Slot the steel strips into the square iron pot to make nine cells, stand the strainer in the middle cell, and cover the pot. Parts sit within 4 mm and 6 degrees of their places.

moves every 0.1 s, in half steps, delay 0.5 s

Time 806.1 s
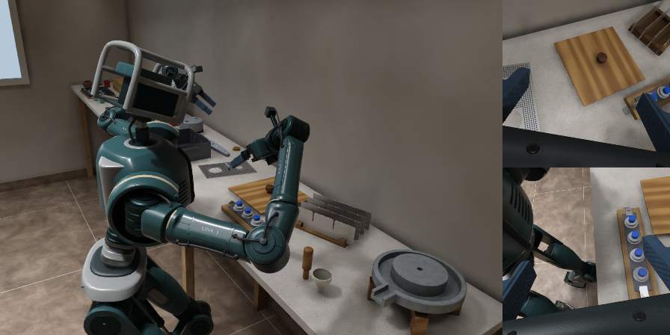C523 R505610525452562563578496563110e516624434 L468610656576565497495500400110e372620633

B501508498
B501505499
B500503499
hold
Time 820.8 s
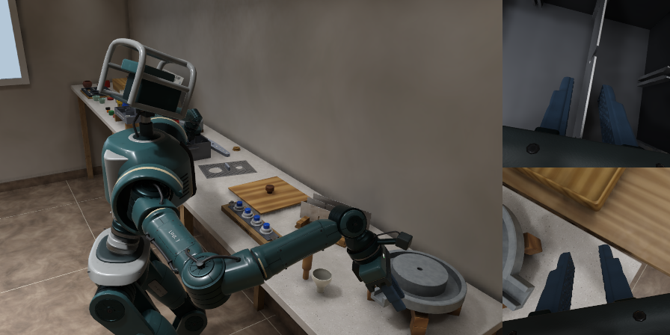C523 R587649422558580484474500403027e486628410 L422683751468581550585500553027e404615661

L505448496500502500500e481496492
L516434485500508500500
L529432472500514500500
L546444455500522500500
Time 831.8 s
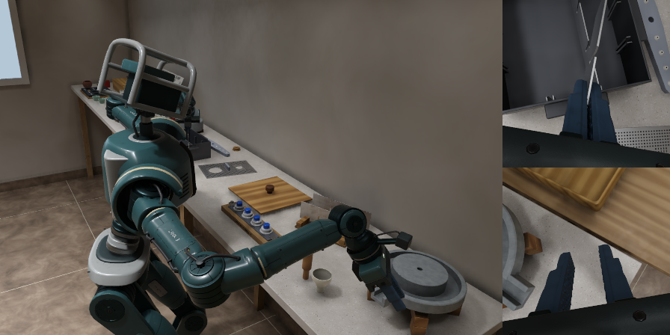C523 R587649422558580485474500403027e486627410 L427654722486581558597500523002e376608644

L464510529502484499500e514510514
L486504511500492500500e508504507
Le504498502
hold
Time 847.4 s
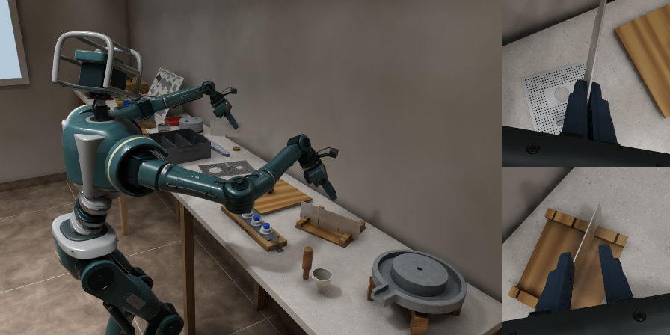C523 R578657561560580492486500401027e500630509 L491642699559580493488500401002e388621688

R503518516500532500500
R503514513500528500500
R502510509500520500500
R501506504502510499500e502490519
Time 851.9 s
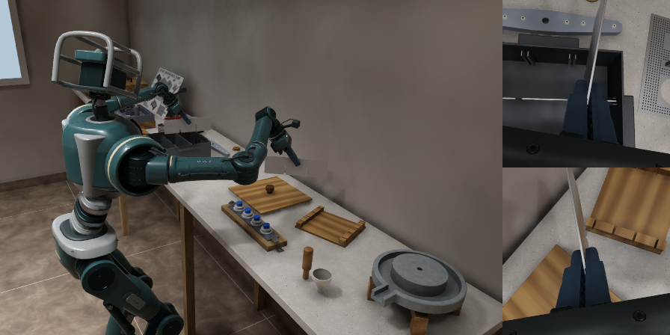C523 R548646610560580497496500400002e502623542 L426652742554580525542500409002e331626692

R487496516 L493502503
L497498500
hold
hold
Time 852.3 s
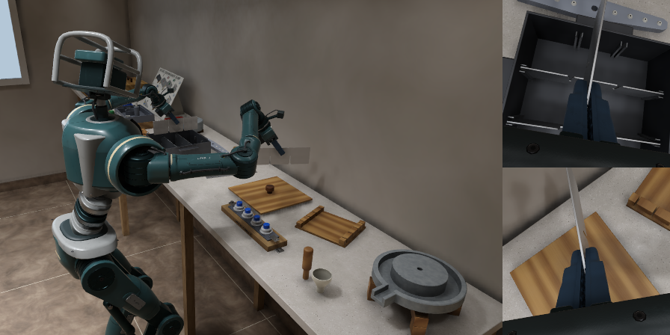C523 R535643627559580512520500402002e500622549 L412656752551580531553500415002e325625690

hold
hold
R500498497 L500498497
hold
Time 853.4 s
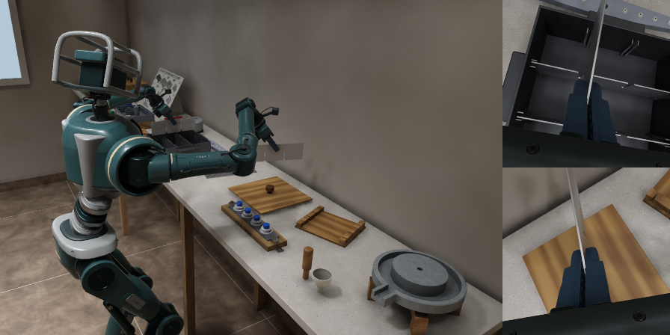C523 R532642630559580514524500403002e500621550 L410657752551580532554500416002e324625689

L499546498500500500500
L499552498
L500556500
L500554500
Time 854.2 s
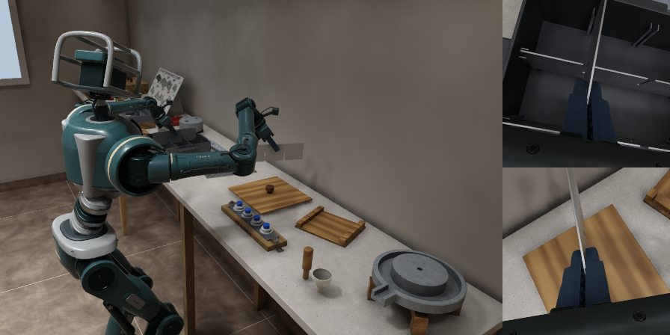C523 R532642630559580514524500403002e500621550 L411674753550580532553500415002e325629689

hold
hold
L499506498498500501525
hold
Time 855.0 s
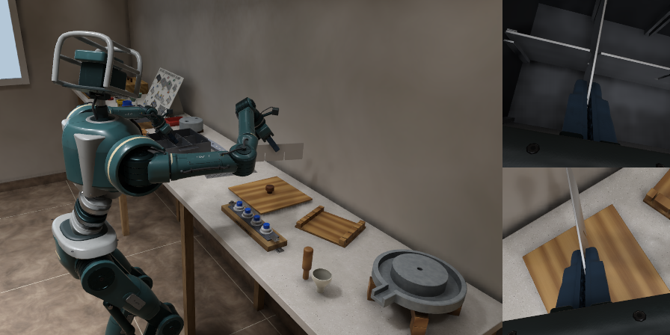C523 R532642630559580514524500403002e500621550 L411683753550580532553500415008e325630689

hold
hold
hold
L500496500
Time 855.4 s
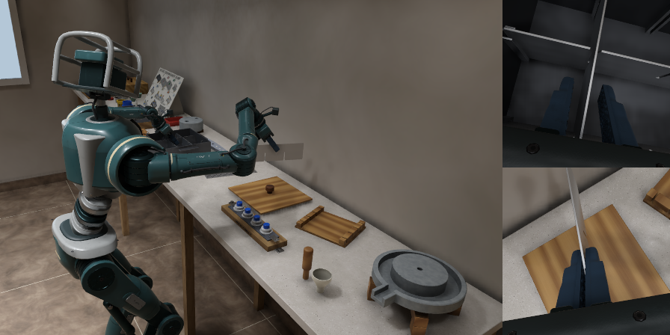C523 R532642630559580514524500403002e500621550 L411683753550580531553500415027e325630689

L500488500
L501468502
L504450502
L510430502e507482505
L517416505
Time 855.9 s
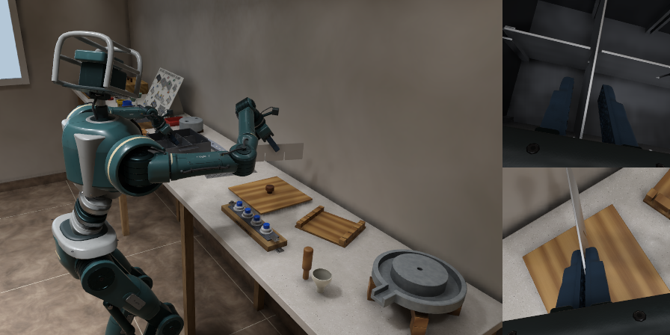C523 R532642630559580514524500403002e500621550 L411683753550581531553500415027e325630689

L525412508
L527418509
L526432507500498500500
L521448507
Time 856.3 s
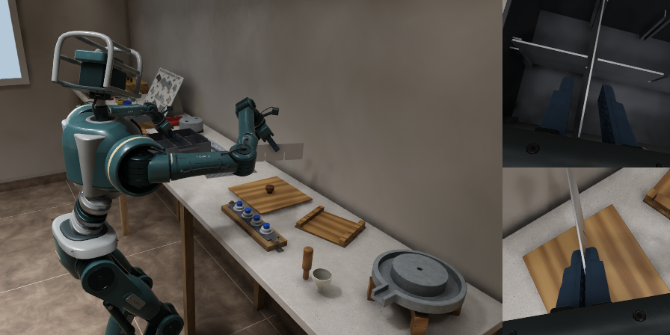C523 R532642630559580514524500403002e500621550 L412675753550580532553500415027e325628690

L511470504
L504490502
hold
hold
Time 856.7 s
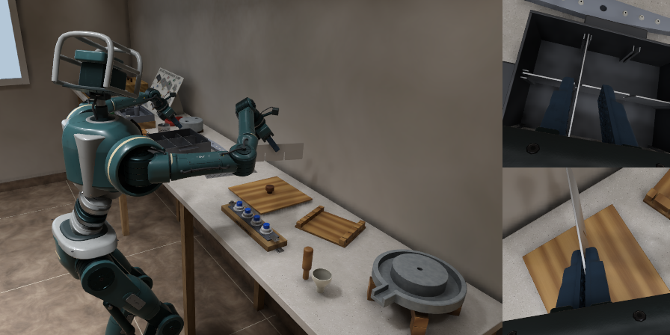C523 R532642630559580514524500403002e500621550 L417657755550580532553500415027e332626692

hold
hold
hold
L498502501
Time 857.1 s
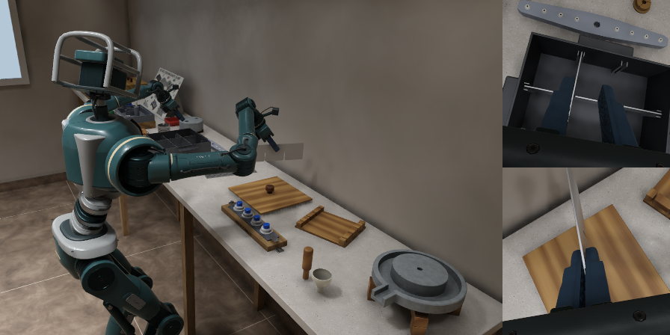C523 R532642630559580514524500403002e500621550 L419652756550580532554500416027e334625693

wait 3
B500501501
B500504503
B501509505
B502515509
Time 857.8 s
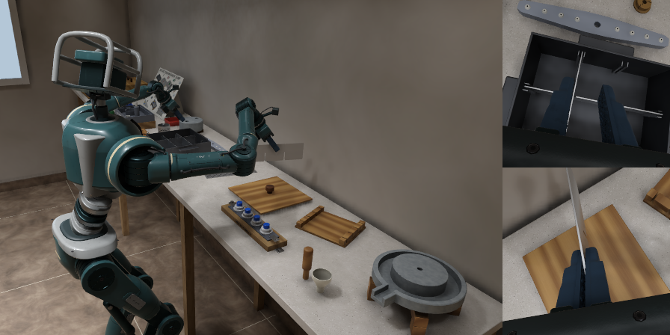C523 R532642630559580514524500403002e500621550 L419652756550580532554500416027e334625693

R498498501 B503520512
B503525515
B503528516
B503531518
B504534520
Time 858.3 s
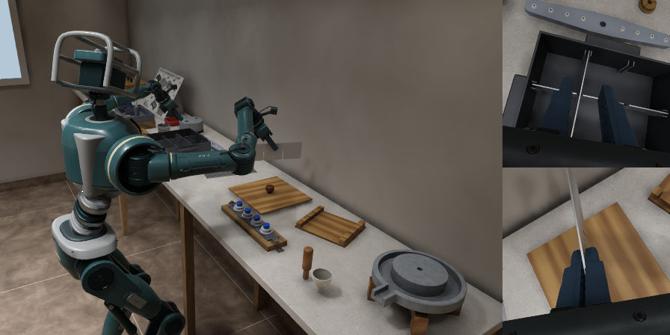C523 R530642635558580515526500403002e498621555 L414652759549580533555500417027e330625695

B504536522
L500500500 B504537523
B504537523
B504537522
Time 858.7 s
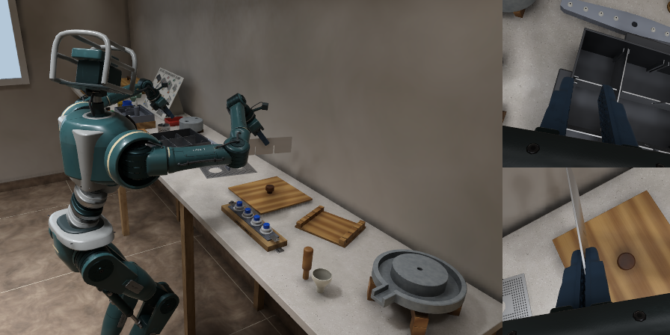C523 R520642652558580518530500405002e492621571 L399652771548580535559500419027e318625703

B504536521
B504535521
B504532520
B503529518
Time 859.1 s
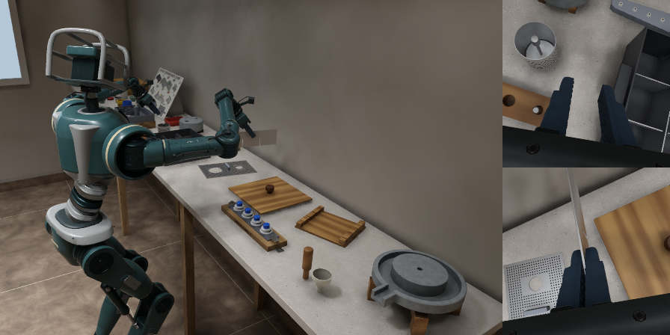C523 R505642675556580522537500407002e483621592 L376652785545580538564500423027e300625712

B503526515
B502522513
B502517510
B502512507
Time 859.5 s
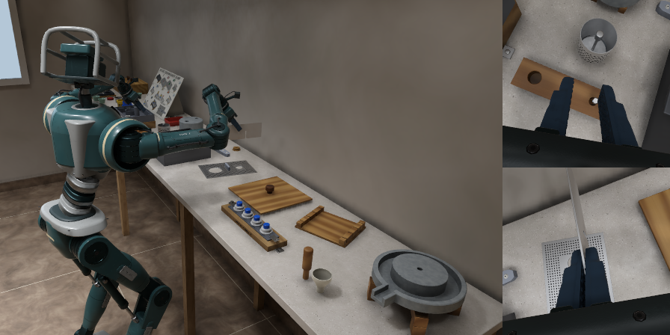C523 R490642696555580525542500409002e473621611 L354652797543580541569500428027e283625719

B501507504
hold
hold
hold
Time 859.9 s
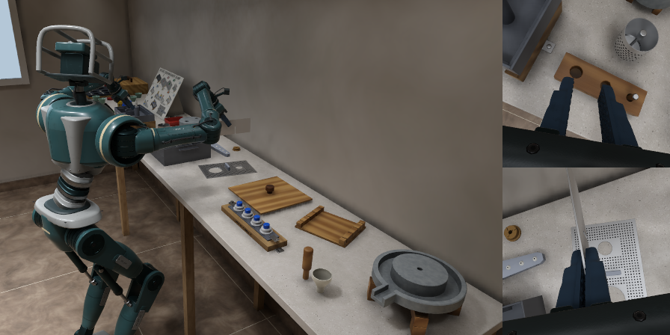C523 R479642708554580528546500411002e466621623 L339652804541580543572500430027e272625723

hold
hold
hold
hold
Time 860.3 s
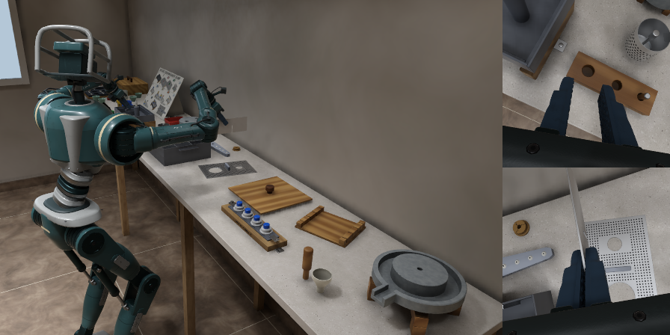C523 R477642710554580528547500412002e464621625 L337652805541580543572500431027e270625724

R481502508
R459508520500498500500
R437514530
R425516537500498500500
R414518540500496500500
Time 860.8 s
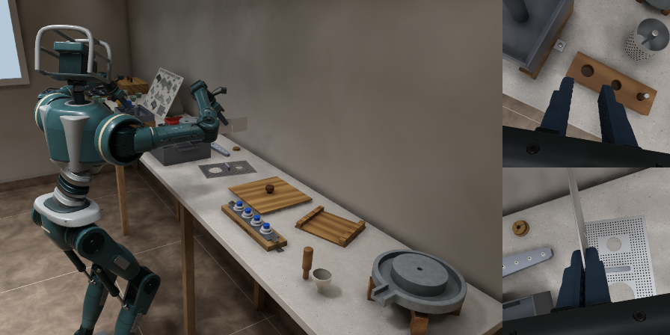C523 R478642710554580528547500412002e464621625 L337652805541580543572500431027e270625724

R410518541500496500500
R409518543500496500500
R408518545500496500500
R408520545500496500500e448488550
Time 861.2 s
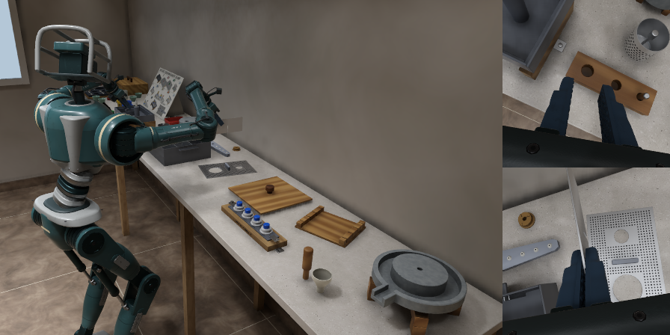C523 R468644715553580528547500412002e460622632 L337652805541580543572500431027e270625724

R411520543503496500500e447488545
R414520540503496500500e444496542
R422522537500496500500
R437520530
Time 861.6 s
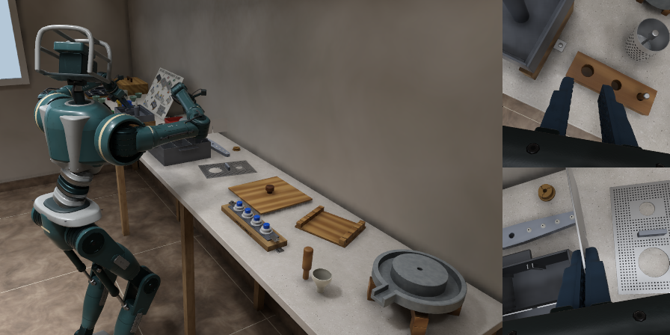C523 R449648724552580530550500413002e450623643 L337652805541580543572500431027e270625724

R455518521500498500500
R475512510
hold
hold
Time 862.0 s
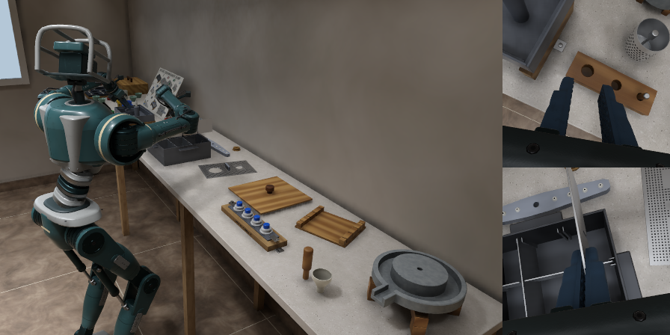C523 R430653733552580532552500415002e437622652 L337652805541580543572500431027e270625724

hold
R500510500
R500522500
R500532500500498500500
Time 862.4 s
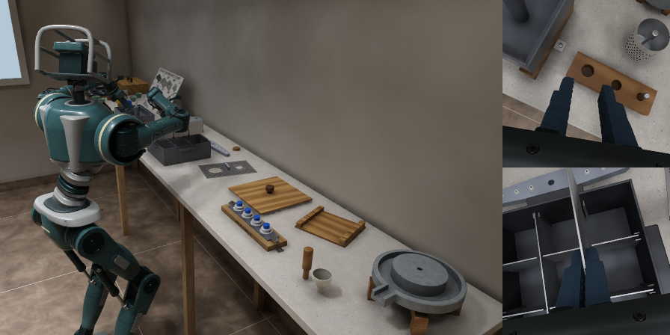C523 R422657737551580532553500415002e432623655 L337652805541580543572500431027e270625724

R500536500
R500542500
R500548500
R499552498
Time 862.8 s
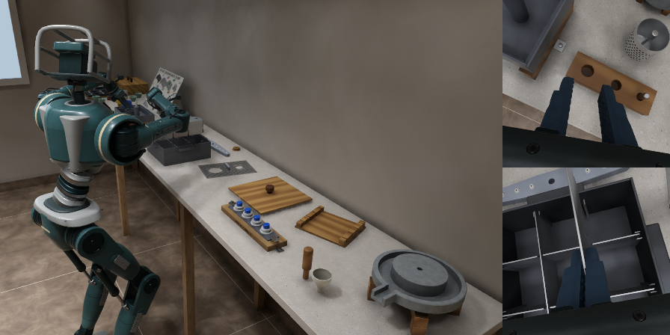C523 R422658737551580532553500415002e432624655 L337652805541580543572500431027e270625724

R499556498
R500552500
R500546500
R499536498
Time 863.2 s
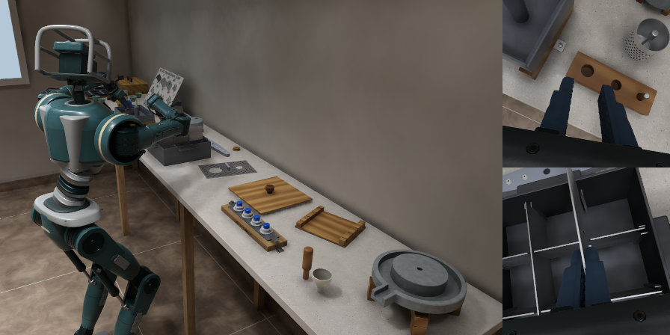C523 R422667737551580533554500416002e433629654 L337652805541580543572500431027e270625724

R499524498
hold
R500504500
hold
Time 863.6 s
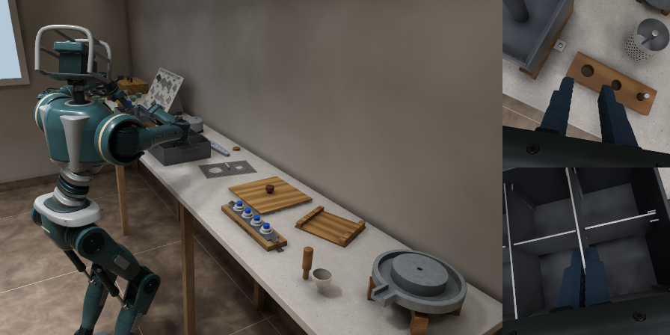C523 R422679737551580532554500416002e432635654 L337652805541580543572500431027e270625724

hold
R500506500498500501540 L522506502
R500506500498500501540 L549510507
R500506500498500501540 L574514510500498500500
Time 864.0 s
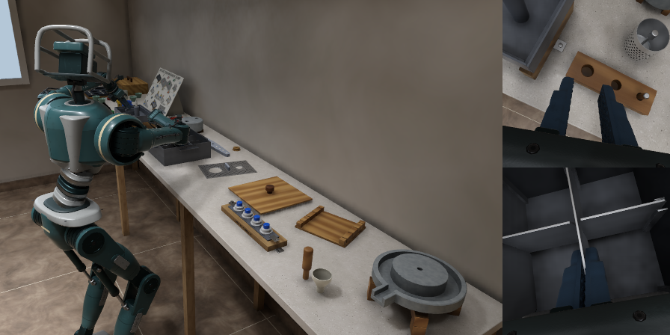C523 R422683736551580533554500416002e432636654 L337652805541580543572500431027e270625724

R502498499500500500540 L588516511
R500492500500500500538 L598518511500496500500
R502482499 L602520513
R503462497 L602520513502498499500
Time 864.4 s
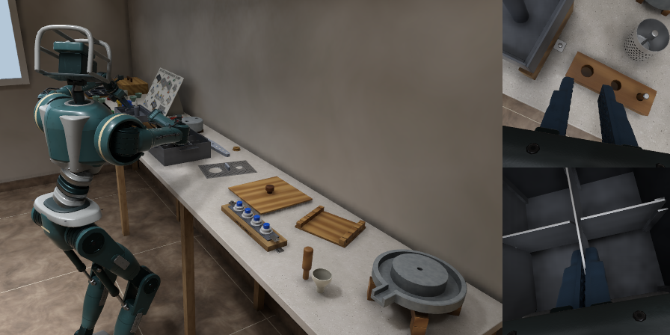C523 R421683736551580532554500416007e432636654 L340653806541580543572500431027e273626726

R505444493 L600522512502498499500
R513434482 L584532509
R526434469500502500500 L567544507500498500500
R542446453 L542552505
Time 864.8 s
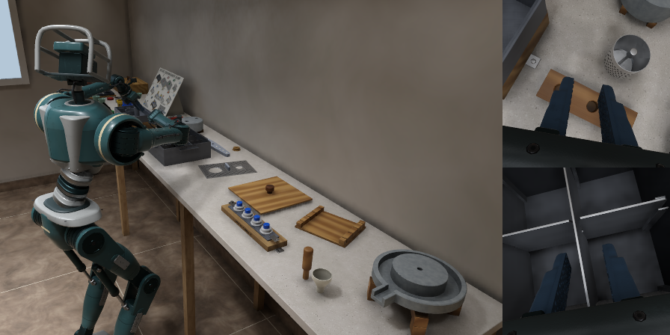C523 R422682736551580532554500416043e432636654 L359657808540581544574500432027e289627732

R549466443 L524550501
R547486444498502501500 L508534501
R538496454 L503520500
R521500475
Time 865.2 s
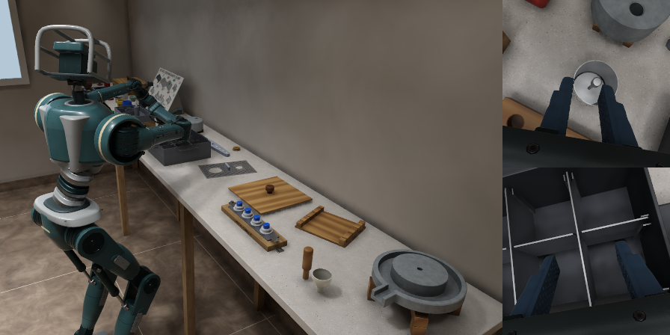C523 R424670734551580532554500416058e437629652 L379663811540580544575500433027e306629734

R507502492
hold
hold
hold
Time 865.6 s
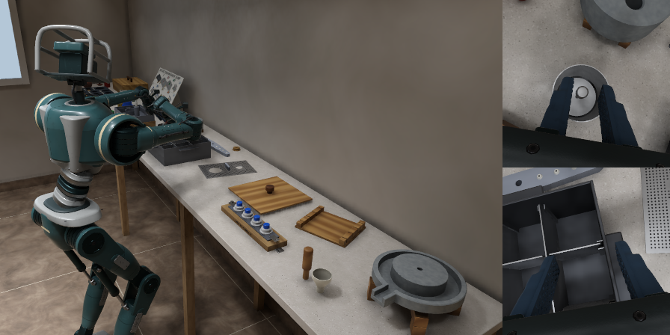C523 R434664723551580532553500415058e449628643 L384671811539580545575500434027e309632733

hold
hold
R500500503
hold
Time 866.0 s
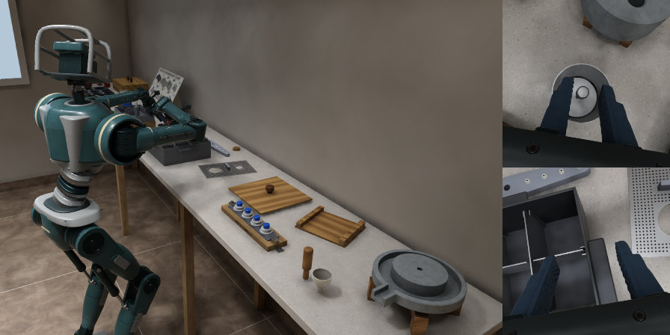C523 R435664720551580531553500415058e450628642 L384672811540580545575500434027e309633733

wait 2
L503508503
L502516506
L504526505
L504530505
L503530503
L500524500
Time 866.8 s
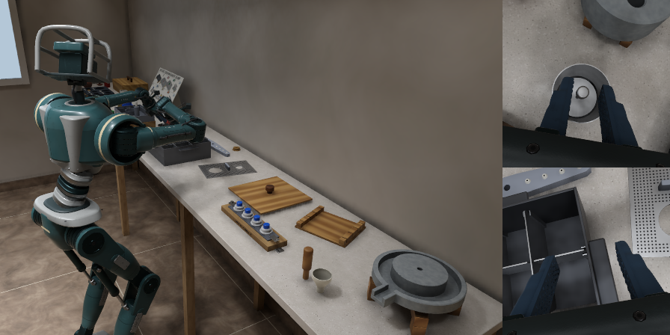C523 R435664721551580531553500415058e450628642 L384672811540580545575500434027e310633733

L500514500
hold
hold
hold
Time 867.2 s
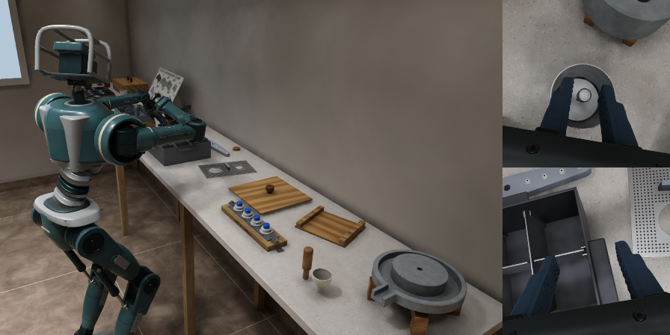C523 R435664721551580531553500415058e450628642 L384678813540580545575500434027e312635733

L499500498500500500473
hold
hold
hold
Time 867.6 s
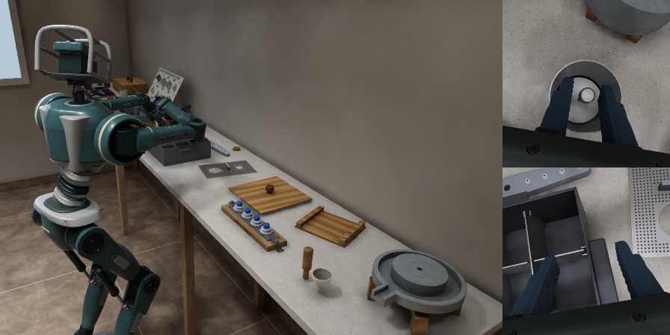C523 R435664721551580531553500415058e450628642 L384680813540580545575500434027e312636733

hold
hold
R510500490 L501488502
R528500475500502500500 L501462502
R549500456501504502500 L503430500
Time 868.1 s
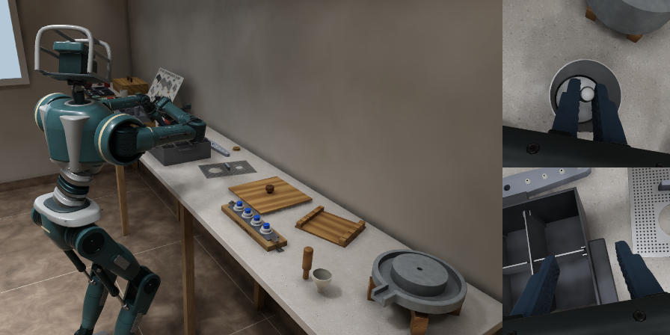C523 R435664721551580531553500415058e450628642 L384680812540580545575500434013e312636733

R566500439501506502500 L500406500
R576500429500508500500 L502398496
R581500425499508498500 L504398489500502500500
R581500425500506500500 L511414476500506500500
R582500424500506500500 L522434457500510500500
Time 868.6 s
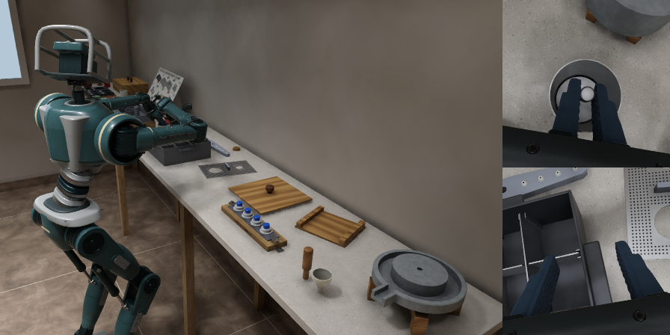C523 R439664717551580531552500415058e455629637 L384675813539580545575500434013e312633733

R582500424500508500500 L533460433500516500500
R584500422500508500500 L541480413500520500500
R584500422498506501500 L546494401500524500500
R582500424498506501500 L550500396499526498500
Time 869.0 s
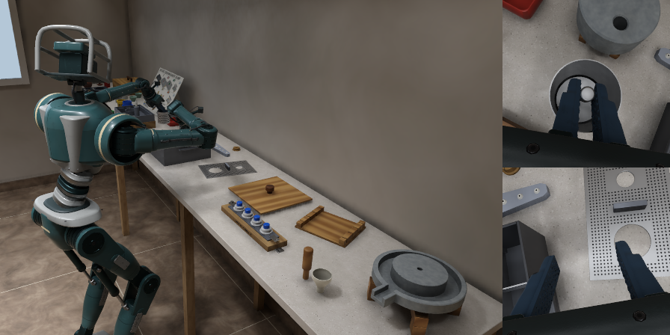C523 R456664702553580528547500412058e467630620 L385654811540580544574500433013e312624734

R582500424499508498500 L548504397499524498500
R582500424499508498500 L545506403500524500500
R584500422500508500500 L539510415500520500500
R582500424500508500500 L531512437500516500500
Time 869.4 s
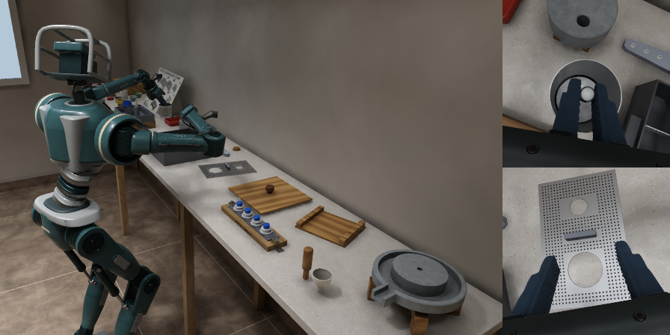C523 R474664686554580526543501410058e473630600 L392647796545580539565501424013e307624734

R582500424500506500500 L520512461500510500500
R582502427500506500500 L508506481
R579512426500506500500 L502502493
R576526429500508500500
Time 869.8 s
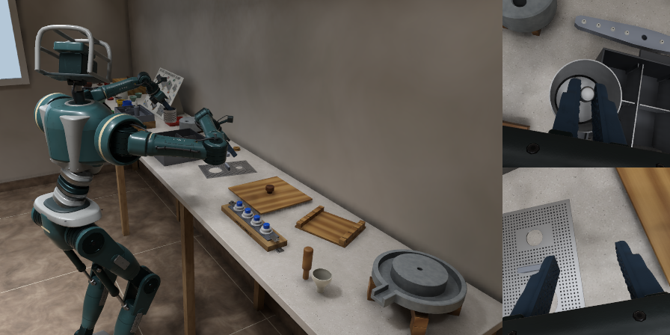C523 R491664670555580523538500408058e475629582 L402648775551580531551500414013e307626734

R573538434
R568550438500506500500 L500500500
R557552447500506497500
R545546457500504497500
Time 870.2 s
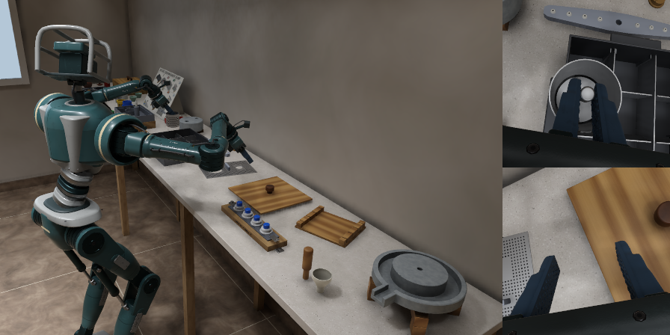C523 R509665654556581520534500406058e473628567 L406650767553580528546500411013e307627734

R529530472500502500500
R513514487
hold
hold
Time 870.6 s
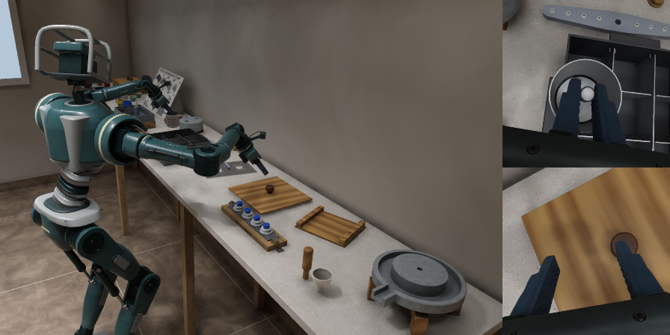C523 R524674640556581518530500404058e470628558 L406650767553580528546500411013e307627734

hold
R497510497e501496502
R498522494e501496502
R499530493
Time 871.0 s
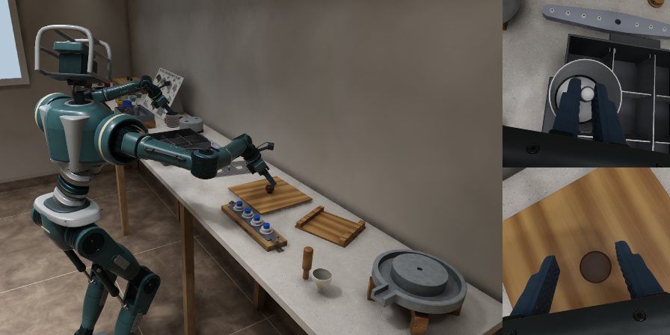C523 R530679635557580517528500404058e469629557 L406650767553580528546500411013e307627734

R499536496498502501500
R499534498
R500526500
hold
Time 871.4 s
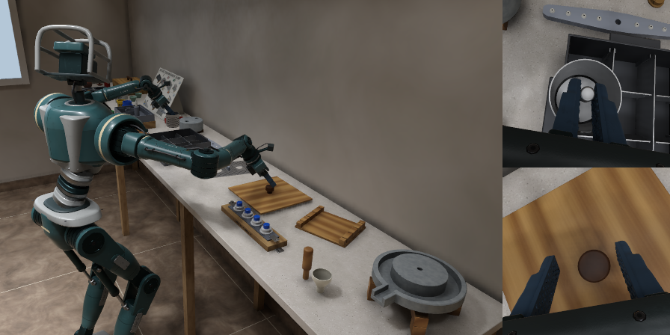C523 R529681635557580517528500404058e469628556 L406650767553580528546500411013e307627734

R500504500
hold
hold
R500500500500500500460
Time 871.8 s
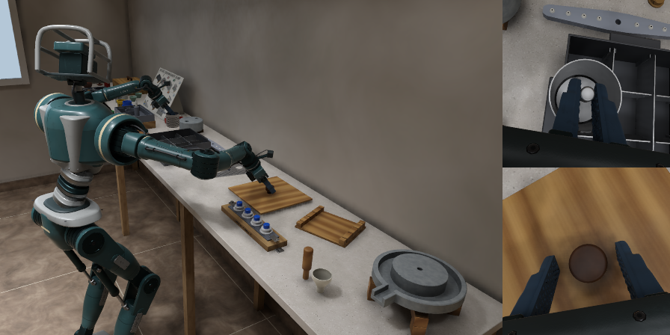C523 R529688634557581516527499404058e469630557 L406650767553580528546500411013e307627734

hold
hold
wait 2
R498500501
R498496501 L502500496
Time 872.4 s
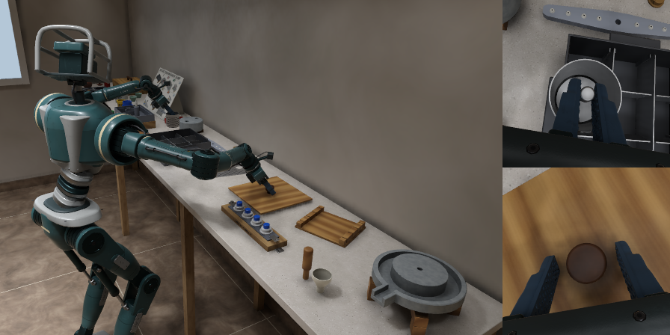C523 R529688634557581516527499404054e469630557 L406650767553580528546500411013e307627734

R498474501 L511500476e503494500
R500444500 L521500450500502500500e508490501
R500412500 L529498428e516494500
R497396503 L532502415e527502499
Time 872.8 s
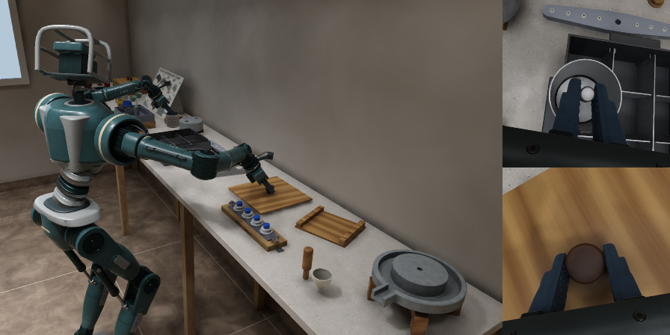C523 R529688634557581515527499404035e469630557 L406650767553580528546500411013e307627734

R487398516502498499500 L530504422e524504498
R475412530502494499500 L524508440
R460440550502492499500 L514508466
R452460564502490499500 L507504484
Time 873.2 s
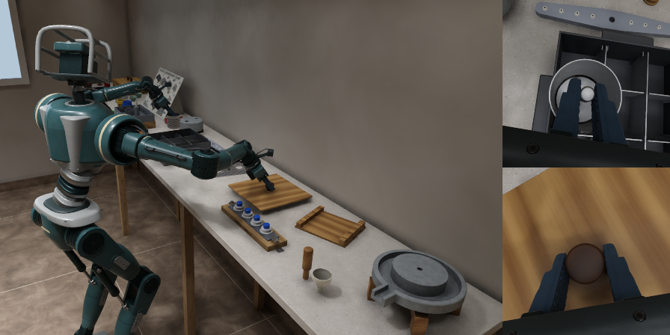C523 R529681634556581515527499404035e469628556 L409650760553580528545501411013e309626734

R450482563502490499500 L499502496497500500500
R459492551500492500500
R475498530500496500500 L498498501
hold
